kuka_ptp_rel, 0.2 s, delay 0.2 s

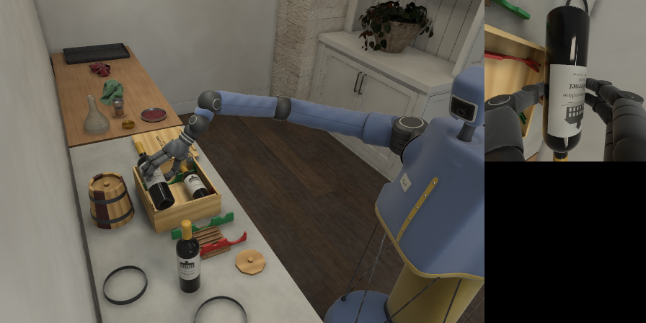R joints 81 43 -62 85 -65 -17 82, 1059 -237 239, 64 32 -70, 52 49 70, 68, tips 0 -47 177, 15 43 178, -15 43 178. Torso joints 617. Base. Camera 887 858 1101, -12 -80 -59, -99 11 5

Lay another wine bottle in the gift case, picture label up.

PTP_REL {A1 -1.99, A2 0.57, A3 1.65, A4 -3.56, A5 0.10, A6 4.89, A7 0.82}
GRIP(53.3)
